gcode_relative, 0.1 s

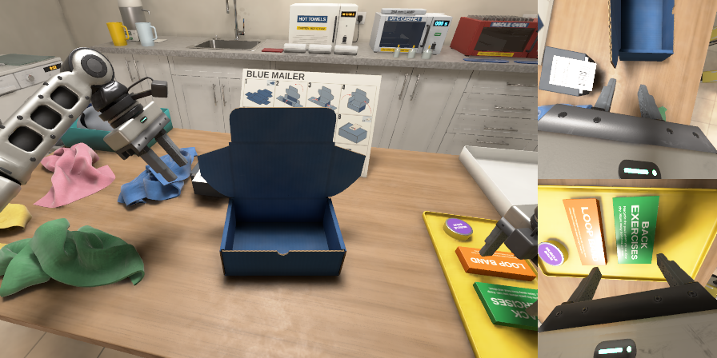R 383 -413 873, 4 -3 -100, -100 -5 -4, 97. L 558 190 980, -2 -49 -87, -98 18 -9, 39. Base. Camera 127 0 1271, 80 0 -59, 0 -100 0

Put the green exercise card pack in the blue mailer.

T1 G91 G1 X-3.6 Y-9.4 Z-2.3 A0.6 B0.6 C-2.9 S97.1
T2 G91 G1 X6.6 Y-6.0 Z6.1 A-1.4 B1.5 C2.5 S39.1
